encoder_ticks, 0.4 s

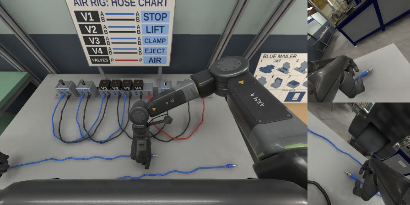R joints 84 4 -113 107 -64 65 89, 173 33 875, 0 0 -100, -100 -3 0, 10, tips 17 29 107, 17 65 108, 6 43 74, -10 40 66, -21 39 59. L joints 90 99 -118 86 -86 98 3, 125 618 874, -1 0 -100, 95 30 -1, 9, tips 18 -30 107, 18 -65 108, 6 -44 74, -10 -40 66, -21 -39 59. Torso joints 344. Base. Head 0 54. Camera 69 4 1425, 58 0 -82, 0 -100 0
3005,2094,761,3262,1324,2789,3057,10,17,29,107,17,65,108,6,43,74,-10,40,66,-21,39,59,3069,3177,704,3027,1072,3167,2085,9,18,-30,107,18,-65,108,6,-44,74,-10,-40,66,-21,-39,59,344,0,0,2048,2047,2663

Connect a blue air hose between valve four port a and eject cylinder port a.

2981,2087,741,3239,1305,2779,3039,10,17,29,107,17,65,107,6,43,74,-10,40,67,-22,39,59,3048,3154,675,3006,1090,3117,2078,10,18,-29,106,17,-65,108,6,-44,74,-10,-40,65,-21,-39,59,344,0,0,2048,2046,2663
